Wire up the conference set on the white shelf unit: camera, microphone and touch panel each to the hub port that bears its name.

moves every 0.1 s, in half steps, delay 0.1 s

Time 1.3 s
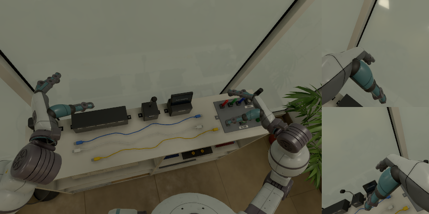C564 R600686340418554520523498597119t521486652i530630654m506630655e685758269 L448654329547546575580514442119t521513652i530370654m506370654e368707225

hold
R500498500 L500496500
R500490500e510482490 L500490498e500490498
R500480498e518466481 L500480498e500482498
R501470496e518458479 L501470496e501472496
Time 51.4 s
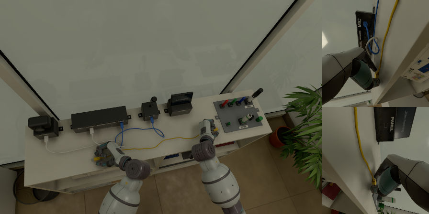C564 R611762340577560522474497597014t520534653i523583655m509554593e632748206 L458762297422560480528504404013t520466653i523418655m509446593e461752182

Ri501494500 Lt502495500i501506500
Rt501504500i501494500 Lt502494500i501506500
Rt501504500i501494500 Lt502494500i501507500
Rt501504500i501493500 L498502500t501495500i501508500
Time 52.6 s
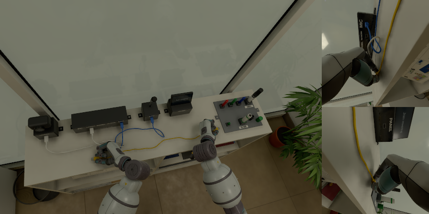C564 R612760340576560525471497596000t520543653i527571655m509554589e634747206 L458760297422560482525504403000t518456653i529429657m509447589e460752181

R497458493500476500500t504512497i500488496m500500496 L503458496500526500500t506485496i498519493m500500496
R489462496500472502500t504511497i501489496m500500496 L502462500500530500500t506488497i495515495m500500496e438480485
R476468498500468502500t504514496i501486495m500500496 L501468506500534500500i493515495m500500496
R469472501500464500500t504517495i502484494m500500496 L502474513500538500500t507484495i500520493m500500496
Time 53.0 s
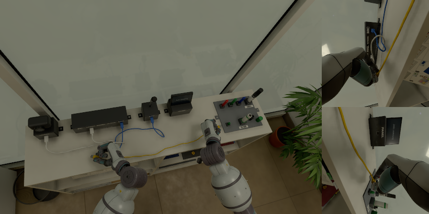C564 R610751339571560538455497589000t521542653i525572655m509554584e644743204 L459752297420560497507504400000t516456653i528429657m509447584e450749178

R465476502500462500500t504519494i503482494m500501497 L501478516500540500500t505481494i503523491m500499497
R467478502500462500500t504521493i504479493 L501480516500540500500t505478493i504525491
R467478502500462500500t504523492i504477491m500502499 L502478514500540500500t505475491i504526489m500498499
R467478502500462502500t504524491i503476490m500501499 L500480514500538500500t505473490i504528488m500498499
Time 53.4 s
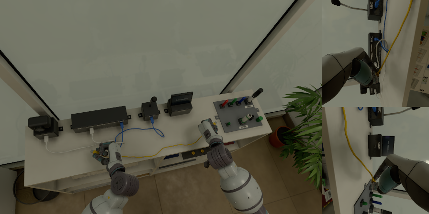C564 R603746341558560555433497574000t521543653i525572656m509555580e656736206 L459746301422560519479504402000t517457654i526429656m509446580e434742175

R467480502500462502500i502476490 L499480516500538498500i504528488m500499499
R465482504498462502500 L499482518500540498500t506473491e398428500
R464486506498462500500 L499486516500540500500e396418504
R464490506500462500500 L497490518500540500500e401414507
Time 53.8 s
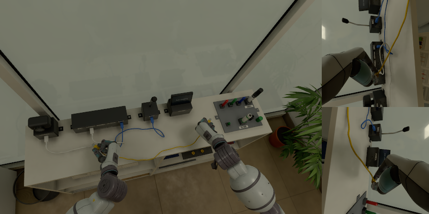C564 R595741342542560568416497554000t521543653i525572655m509556579e669726210 L460742305431560540453504412000t515457653i524430656m509444579e415730174

R464496506500460502500 L498496520500540498500
R464500506498460502500 L498500520500540498500
R462502508500462502500t505523492 L498502522500540498500
R460510507500462502500 L496508524498540500500t506473491
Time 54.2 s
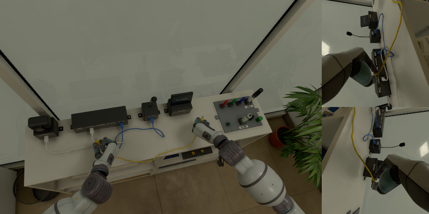C564 R586739343521560577404498528000t521543653i525572655m509556579e679714217 L460741310444560558430504429000t515457653i525430656m509444579e396712176

R460514509498462502500 L496510524498540500500
R461514511498462502500 L496512524500540498500
R464516510498464502500 L496514524500536498500
R468514509500468500500 L496512522500534498500
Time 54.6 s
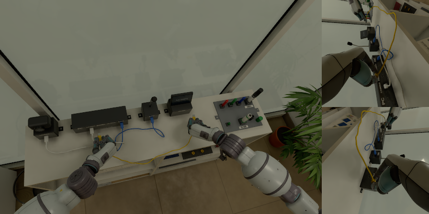C564 R576742345500560580400497502000t521543653i525572655m509556579e685702228 L461742315463560571413503451000t513456653i525430656m509444579e382692182

R474510508500474500500 L497510520500528500500
R479510506498478502500 L495508515500524500500
R483508505498482502500t506523492 L498506512498518498500t507477492i504525490
R489504504500488500500 L499504508498512498500t507475492i504526489
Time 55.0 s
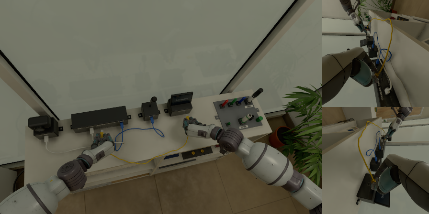C564 R569744346484560578402497483000t521543653i525572655m509556579e688692238 L461745319478560577405503470000t513456653i525430656m509444579e375678190

R494502501500494500500t506521493i503479492 L497502504500506500500t506481495i503520493
R498500500t505514496i501486495 Lt506486496i502514495m500500499
Rt504511497i500489496 L500500500t506487497
R500500500
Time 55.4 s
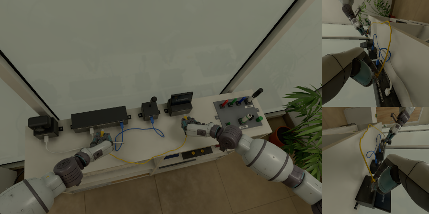C564 R567745347480560577403497477001t523543653i525572656m509556579e688689241 L461745320483560578403504476000t512457653i525430656m509444578e373673193

hold
hold
hold
hold
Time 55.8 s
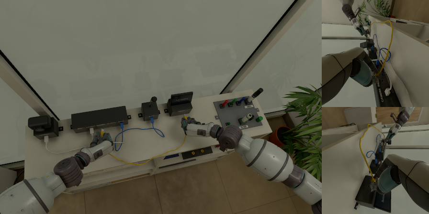C564 R567745347480560577403497477001t524543653i524573655m509556579e687689241 L461745320483560578403504476000t513457653i525430656m509444578e373674193

R500504500500498498500 L500502500501498496500
R498510502t501512497 L500504502501496492500
R497512504500496498500 L500508502502494490500
R497514504500496498500 L500508502502492488500
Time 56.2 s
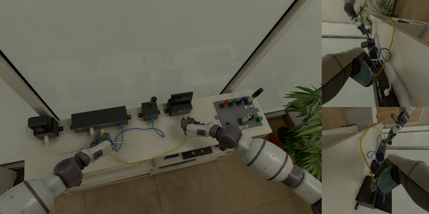C564 R567746347480560577403498476001t524542653i524573655m509556579e687689242 L461746321484560578404507474000t513457653i525430656m509444578e374676192

R499512504501496496500 L499510504502492486500
R498514502 L497510504502490486500
R498512502500496498500 L500510502502490486500
R498514502501496496500 L500510502502490486500
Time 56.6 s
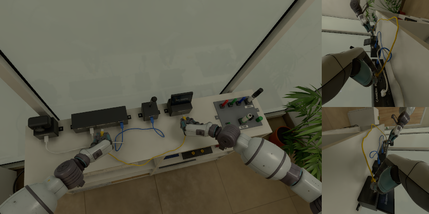C564 R567749347479560577404500473001t523543653i524573655m509556579e686689243 L461748321484561578407517468000t513457653i525430656m509444578e378685186

R499512504t500512496 L500510502502490486500
R499512504500498498500 L497510504504490487500
R499510504500498498500 L499510504504490487500
R499508504500498498500 L500510502502490486500
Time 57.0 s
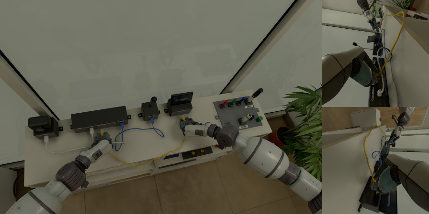C564 R567752348478560577404502471001t523543653i524573655m509556579e685689244 L461750322485561578412527462000t513457653i525430656m509444578e384695179

R497506504500498498500e496494509 L500510502503492484500
R499506506500498498500 L499510504502492486500
R499504508 L497510504502490488500
R499504506 L500510502502492488500
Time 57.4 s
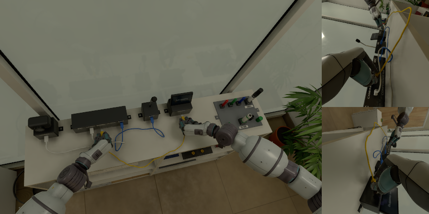C564 R566753349478560577405503470001t522543653i524573655m509556579e685688246 L461752322486561578418537457000t513457653i525430656m509444578e390704173

R499500506 L500506502504494491500
R499498506 L499504504503494492500
R497500506 L499506508501494494500
L498504514501496496500
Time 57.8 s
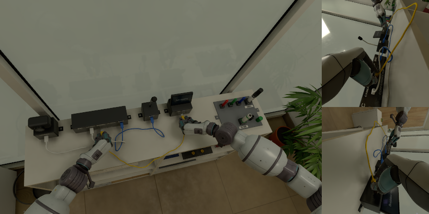C564 R566753350478561576405503470001t522543653i524573655m509556579e684689247 L460754323487561578423543453000t513457653i525430656m509444578e397711169

R499500504 L496502513
L496500511
R500500502 L499498506
hold
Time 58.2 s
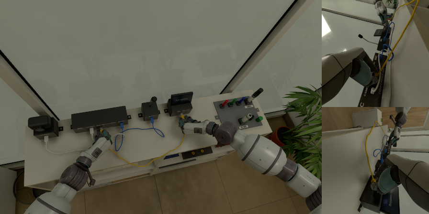C564 R566753351478561576405503470001t522543653i524573655m509556579e683689247 L460754326486561578424544453000t513457653i525430656m509444578e398713170

hold
R500500500 L500500500
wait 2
R500502502499502506500 L501502504
R499502506498504510500 L503502507502498500500
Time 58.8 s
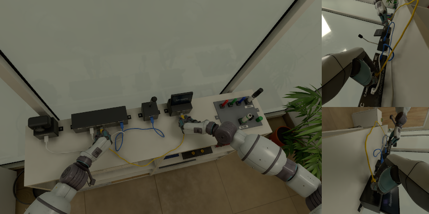C564 R566753351478560577405503470001t522543653i524573655m509556579e683689248 L460754326486561578424544453000t513457653i525430656m509444578e398713171

R501502508t500511497 L501502508
R499498508 L499500508
R499498508 L498500510
R497500508 L499502508
